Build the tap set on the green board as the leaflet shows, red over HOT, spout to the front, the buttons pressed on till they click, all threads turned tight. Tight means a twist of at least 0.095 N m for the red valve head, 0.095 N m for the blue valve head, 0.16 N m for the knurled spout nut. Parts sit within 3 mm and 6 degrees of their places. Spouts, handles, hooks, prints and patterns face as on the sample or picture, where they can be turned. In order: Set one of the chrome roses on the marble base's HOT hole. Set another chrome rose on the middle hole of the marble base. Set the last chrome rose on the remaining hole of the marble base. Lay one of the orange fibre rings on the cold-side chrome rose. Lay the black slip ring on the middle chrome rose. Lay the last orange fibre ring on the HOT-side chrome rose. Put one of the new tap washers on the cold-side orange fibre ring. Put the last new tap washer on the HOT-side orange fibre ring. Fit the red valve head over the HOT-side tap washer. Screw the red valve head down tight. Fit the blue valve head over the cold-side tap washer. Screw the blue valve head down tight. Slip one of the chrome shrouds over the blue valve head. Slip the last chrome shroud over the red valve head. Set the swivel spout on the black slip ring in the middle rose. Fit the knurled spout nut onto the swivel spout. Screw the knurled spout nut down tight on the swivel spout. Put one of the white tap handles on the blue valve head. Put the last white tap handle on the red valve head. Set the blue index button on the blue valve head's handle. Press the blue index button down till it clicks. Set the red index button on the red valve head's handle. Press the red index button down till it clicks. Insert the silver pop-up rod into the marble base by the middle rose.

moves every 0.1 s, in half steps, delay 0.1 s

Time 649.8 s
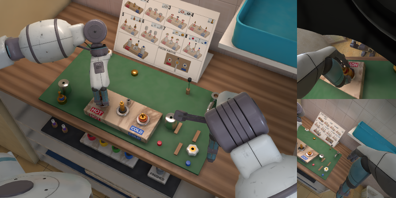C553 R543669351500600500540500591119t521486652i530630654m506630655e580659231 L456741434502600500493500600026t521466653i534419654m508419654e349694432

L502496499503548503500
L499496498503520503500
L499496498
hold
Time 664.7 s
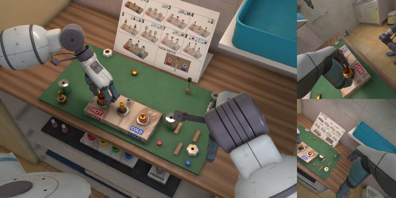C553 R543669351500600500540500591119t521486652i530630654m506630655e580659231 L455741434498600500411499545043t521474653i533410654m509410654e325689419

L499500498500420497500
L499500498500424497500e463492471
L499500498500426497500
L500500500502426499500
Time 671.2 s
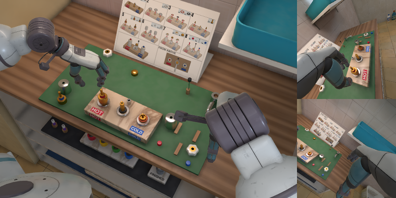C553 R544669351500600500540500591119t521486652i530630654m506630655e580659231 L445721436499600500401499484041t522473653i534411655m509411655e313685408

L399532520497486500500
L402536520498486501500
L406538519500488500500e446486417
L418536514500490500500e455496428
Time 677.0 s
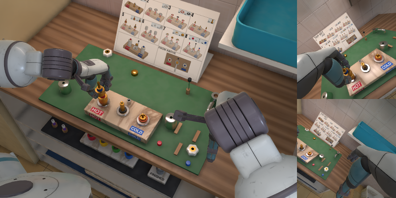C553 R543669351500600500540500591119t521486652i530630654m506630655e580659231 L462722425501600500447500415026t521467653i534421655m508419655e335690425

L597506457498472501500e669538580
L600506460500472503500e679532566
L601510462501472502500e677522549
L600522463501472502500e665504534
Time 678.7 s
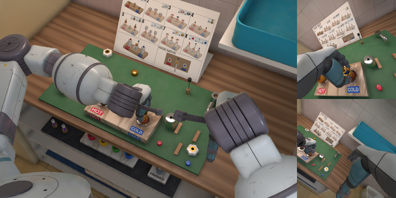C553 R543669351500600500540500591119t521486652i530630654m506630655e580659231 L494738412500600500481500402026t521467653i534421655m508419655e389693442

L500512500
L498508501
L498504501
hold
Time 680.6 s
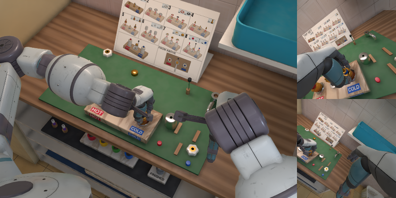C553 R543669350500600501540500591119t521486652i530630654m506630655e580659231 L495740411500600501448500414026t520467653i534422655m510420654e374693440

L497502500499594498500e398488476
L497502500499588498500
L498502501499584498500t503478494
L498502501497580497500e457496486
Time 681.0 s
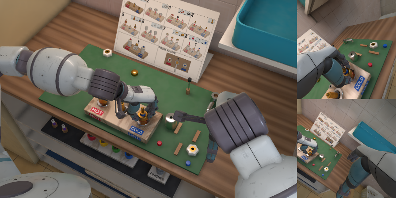C553 R543669351500600500540500591119t521486652i530630654m506630655e580659231 L494740411499600501407500464026t520467653i534421655m510419654e359692436

L498502501497576497500
L498502501499574498500
L498502501500574500500
L498500501500576500500
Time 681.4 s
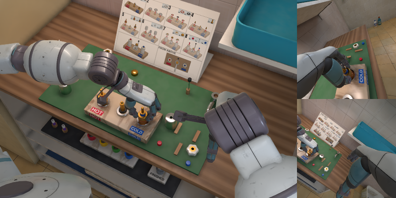C553 R543669351500600500540500591119t521486652i530630654m506630655e580659231 L494740411500600501402500519026t521467653i534421655m510419654e357692436

L498500501498578501500e537506513
L500502503498584501500
L498502504500590500500
L498502504500598500500e588510520
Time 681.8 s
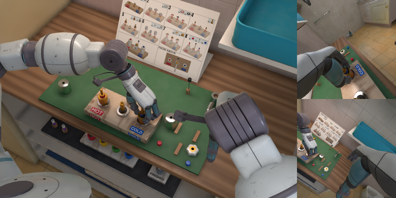C553 R543669350500600500540500591119t521486652i530630654m506630655e580659231 L494740411501600500429501570026t521466653i534421655m510419654e368694439

L500502503501606502500
L500500503501612502500t504479494i498513496m499512496e621506516
L500502503503614503500e624494511
L500502503503606503500
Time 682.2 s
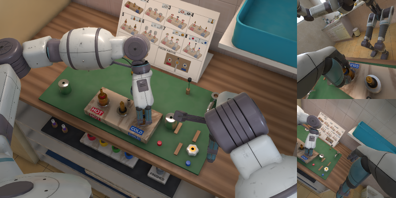C553 R543669351500600500540500591119t521486652i530630654m506630655e580659231 L494740411502600499498501600026t520466653i534421655m510418655e390695442

L500502503503590503500e592496501
L500502503503562503500
L500500503503530503500
hold
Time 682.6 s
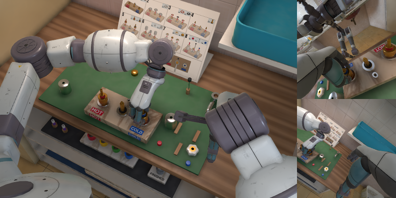C553 R543669350500600500540500591119t521486652i530630654m506630655e580659231 L494740411500600499552501585026t521467653i534421655m509419655e403695442

hold
hold
L500500500500500500500
hold
hold
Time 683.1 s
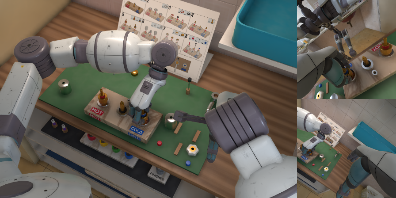C553 R543669351500600500540500591119t521486652i530630654m506630655e580659231 L494740411500600499554501584026t521467653i534421655m509419655e404695442

hold
L500500500500500500500
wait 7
L500500503t504482496i498510497m499509497
L498502504502498499500t501492499i499504499m500504499
L498502504502496499500t500501500i500499500m501500500
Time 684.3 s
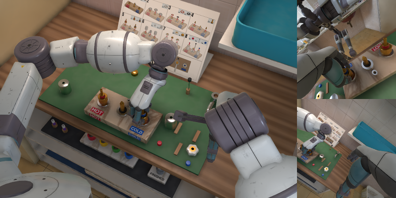C553 R543669351500600500540500591119t521486652i530630654m506630655e580659231 L494740411500600499554501584026t521467653i534421655m509419655e404695442

L498502504500494500500m500499500
L500502503500488500500t500501500
L500502503500478500500i500499500m500500499
L500502503500460500500t501502500i500498500m500499500
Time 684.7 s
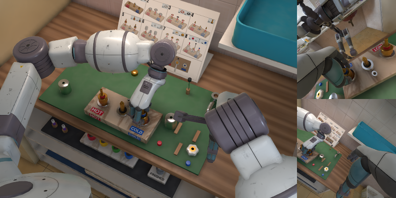C553 R543669351500600500540500591119t521486652i530630654m506630655e580659231 L494740412500600499548501588030t521469653i535419655m509416655e402695442

L500502503500440500500t501505499i500493499m500495499e443498501
L500500500500416500500t501506500i499489499m500493499
L500500500500398500500t500504500i499492500e394494495
L498500501499390498500t500501500i499497500m500498500
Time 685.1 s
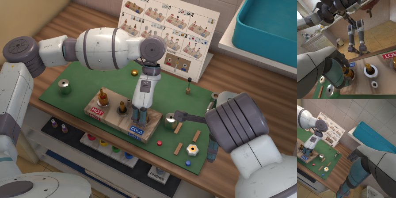C553 R543669351500600500540500591119t521486652i530630654m506630655e580659231 L494740412499600500501500600042t522473653i534411654m509411654e387695442

L498498501497390497500
L500498500497396497500e391486479
L500500500497402497500i500501500
L500498500500410497500
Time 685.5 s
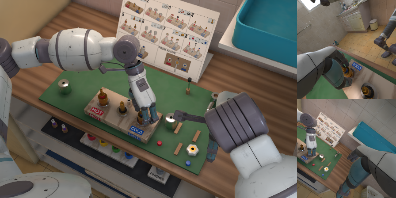C553 R543669351500600500540500591119t521486652i530630654m506630655e580659231 L494740412499600500431499573043t522474653i533410654m509410654e366692438

L499500498500418497500
L502500499500422497500
L500500500500424497500
L499500498500426497500e478490492
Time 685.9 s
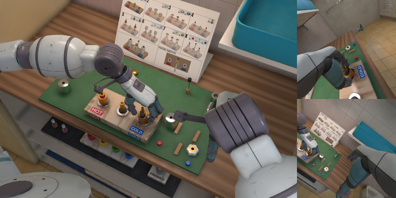C553 R543669351500600500540500591119t521486652i530630654m506630655e580659231 L494740412499600500402499522043t522473653i534411654m509410654e357691435

L499500498500426497500
L502500499500424497500
L502502499500420500500
L502500499500416500500
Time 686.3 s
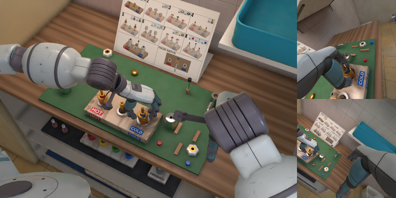C553 R543669351500600500540500591119t521486652i530630654m506630655e580659231 L494740412500600499403500475043t522473653i534411654m509410654e357690435

L502500499501410502500
L502500499501404502500
L503500500501410502500e606498523
L502500499503424503500
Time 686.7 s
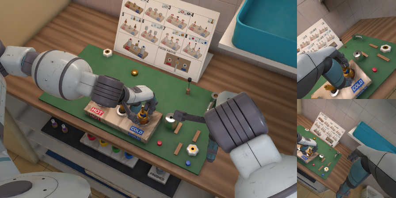C553 R543669351500600500540500591119t521486652i530630654m506630655e580659231 L494740411501600498445499417043t522473653i534411654m509410654e376691440

L500498500503452503500
hold
hold
hold
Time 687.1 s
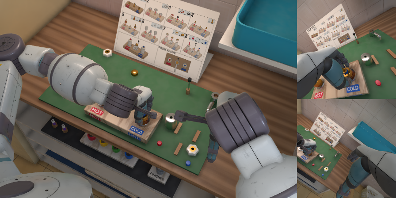C553 R543669351500600500540500591119t521486652i530630654m506630655e580659231 L494740412500600499470499405043t522473653i534411654m509410654e384691441

Lm500501500
Lt500497500i500504500m500504500
L502500499500502500500t500493500i500507500m500508500
L500500500500504500500t500490500i500510500m500510500
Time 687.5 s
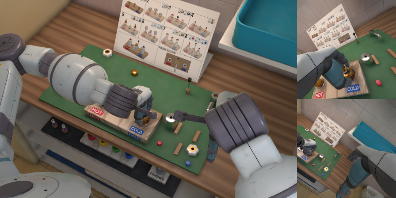C553 R543669351500600500540500591119t521486652i530630654m506630655e580659231 L494740412500600499470499405039t522472653i534412654m509412654e384691441

L500500500500512500500t500499500i500501500m500501500
L500500500500522500500t500494499i500501500m500501499
L498502501502540499500t501485496i499504498m499503497
L498500501502558499500t502479494i499508497m499508496e424496488
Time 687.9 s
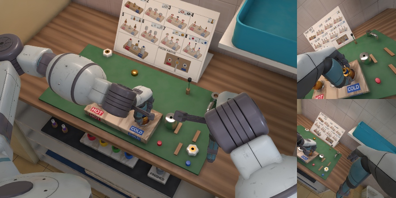C553 R543669350500600500540500591119t521486652i530630654m506630655e580659231 L494740411500600500459499409031t522468653i534417654m509417654e379692441

L500500503499578498500i499507498
L500498503499590498500t501479495i499509498m500509498
L500498503500590497500t501480495e413488477
L501498504499584496500i499510498
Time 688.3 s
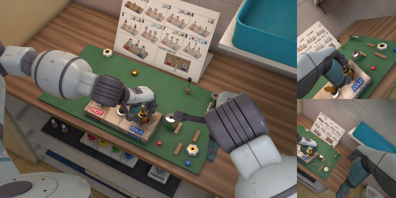C553 R543669350500600501540500591119t521486652i530630654m506630655e580659231 L494740411499600500421499439027t523465652i533418654m509419653e365691438

L503498503497580497500
L503498503497578497500
L503498503499576498500
L501498502499574498500
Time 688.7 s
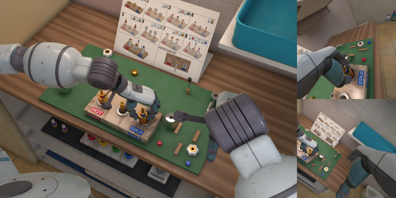C553 R543669351500600500540500591119t521486652i530630654m506630655e580659231 L494741411499600500400499501026t523466653i534419654m509419654e356691435

L503498500499576498500e525500508
L503498500499578498500
L503498500499580498500
L503498500500588500500e569508520
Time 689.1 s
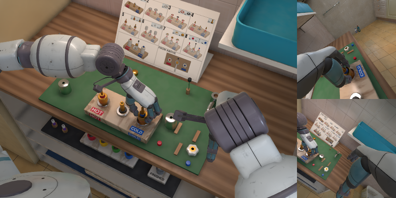C553 R543669351500600500540500591119t521486652i530630654m506630655e580659231 L494741411500600500415500553026t523466653i534419654m509419654e363692437

L503498500500598500500
L502496499500606500500
L502498499498610501500e611508517
L502498499501610502500e620494512
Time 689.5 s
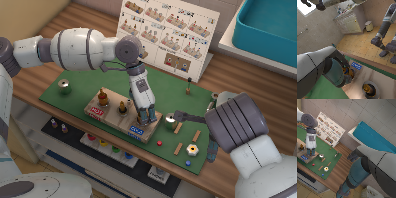C553 R543669351500600500540500591119t521486652i530630654m506630655e580659231 L494741412501600500471500596026t522466653i534419654m509419654e382694441

L503498497501608502500e613486507
L502498499503596503500
L500498497503576503500
L500498497501546502500
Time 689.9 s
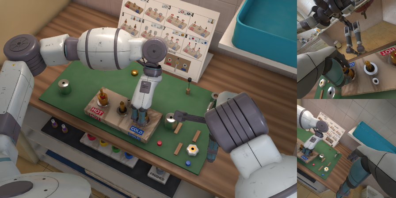C553 R543669351500600500540500591119t521486652i530630654m506630655e580659231 L494741411501600499542500591026t522466653i534419654m509419654e401693442

hold
Lt500480494
hold
Lt500484496i499508498m500507497
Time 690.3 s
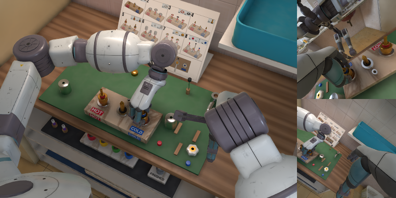C553 R543669351500600500540500591119t521486652i530630654m506630655e580659231 L494741411501600500553500585026t522466653i534419654m509419654e404693442

Lt500494499i499503499m500503499
Lt500501500i500499500m500499500
L500498500500498500500
L500498500500496500500i500499500m500499500e500492500
L500498500500490500500t500500499i500499500m500499500e490492501
L500498500500480500500t500502500i500497500m500497500e480496501
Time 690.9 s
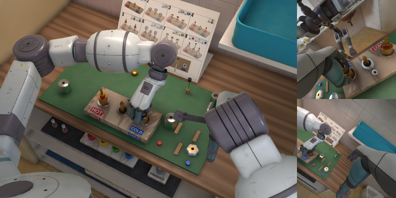C553 R543669351500600500540500591119t521486652i530630654m506630655e580659231 L494741411500600500552500586030t522468653i534417654m509417654e403692442

L500500500500462500500t500506500i500494500m500494500
L498500501500442500500t500506500i500494500
L498500501498420501500t500504500i500496500e421500499
L498500501497400500500
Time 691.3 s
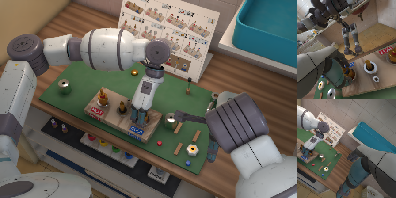C553 R543669351500600500540500591119t521486652i530630654m506630655e580659231 L495741411500600501521499598042t522473653i534411654m509412654e393693442

L498498501499392498500e384494490
L498498501499390498500
L498498501497396497500t499499500e390490481
L500500500499402496500
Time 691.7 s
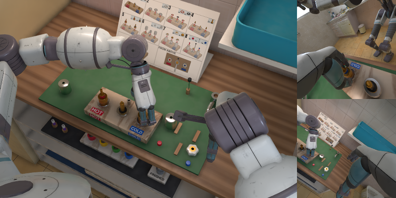C553 R543669351500600500540500591119t521486652i530630654m506630655e580660231 L494740411498600500447499585043t522474653i534410654m509411654e371691439

L499500498500410497500
L499498498500418497500
L498500501499422496500e449486483
L498502501499424498500
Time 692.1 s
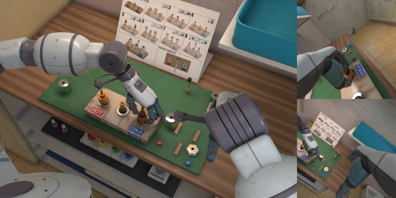C553 R543669351500600500540500591119t521486652i530630654m506630655e580659231 L494740411499600500407499536042t521473653i534410654m509411654e358689436

L500500500500426497500
L499502498502426499500
L499500498502424499500
L500500500500422500500
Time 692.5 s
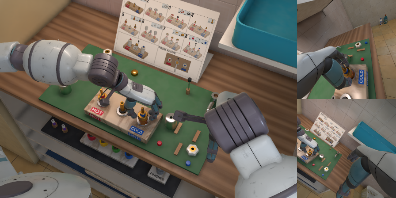C553 R543669351500600500540500591119t521486652i530630654m506630655e580659231 L494740411500600499401500483042t521473653i534410654m509411654e357688435

L500502500500418500500
L500502500501412502500
L500500500501404502500
L501500502503410503500e606492523
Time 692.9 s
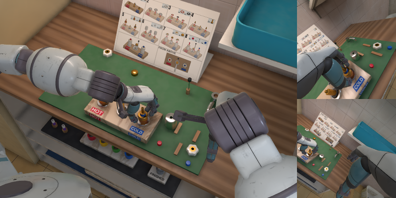C553 R543669351500600500540500591119t521486652i530630654m506630655e580659231 L494740411501600498429499429042t521473653i534410654m509411654e370689439

L503500500503424503500
L502498499504450502500
L499500498504478502500
hold
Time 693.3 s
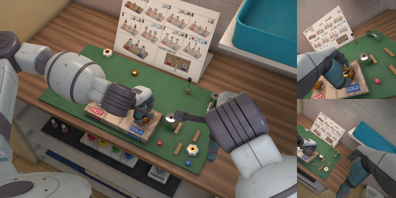C553 R544669351500600500540500591119t521486652i530630654m506630655e580659231 L494740411501600499469500405042t521473653i534410654m509411654e383688441

hold
hold
L501500502t500497500i500504500m500504500
L501500502498502501500t500493500i500507500m500507500
